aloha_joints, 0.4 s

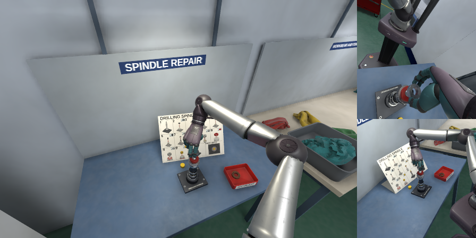R joints 25 63 79 68 -27 108 -113, 498 121 238, 0 0 -100, -94 35 0, 33, tips 15 20 124, 24 68 125, 6 69 125, -10 42 56, -22 42 51. Torso joints 663. Base. Camera 31 161 765, 81 7 -58, 8 -100 0
[0.441, 1.092, 1.382, 1.186, -0.472, 1.881, -1.979, 0.34, 0.015, 0.020, 0.124, 0.024, 0.068, 0.125, 0.006, 0.069, 0.125, -0.010, 0.042, 0.056, -0.022, 0.042, 0.051, 0.663, 0.000, 0.000, 0.000]

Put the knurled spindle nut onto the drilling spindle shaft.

[0.449, 1.097, 1.379, 1.209, -0.475, 1.862, -1.978, 0.19, 0.017, 0.047, 0.117, 0.022, 0.055, 0.122, 0.006, 0.056, 0.121, -0.010, 0.042, 0.056, -0.021, 0.041, 0.052, 0.663, 0.000, 0.000, 0.000]
